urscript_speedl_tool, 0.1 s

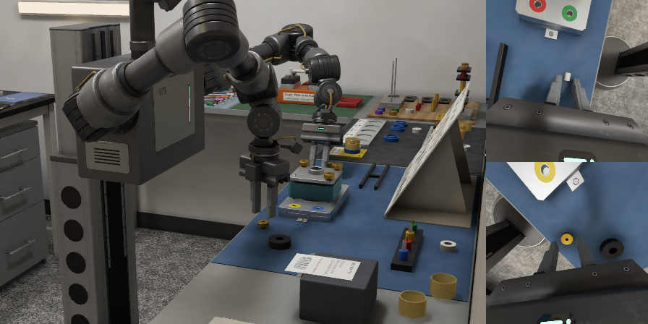R 45 523 1437, 0 100 0, 71 1 -70, 35. L 205 536 1809, -15 89 -43, -94 1 34, 20. Base. Camera 566, 0 28 96, 100 0 0

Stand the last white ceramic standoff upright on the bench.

speedl(in_tool([0.000, 0.000, 0.000, 0.00, 0.00, 0.00]), a=5) # right
rq_move(175) # right
speedl(in_tool([-0.016, 0.003, -0.017, 0.00, 0.81, 0.00]), a=5) # left
rq_move(208) # left
set_base([0.000, 0.000, 0.00])
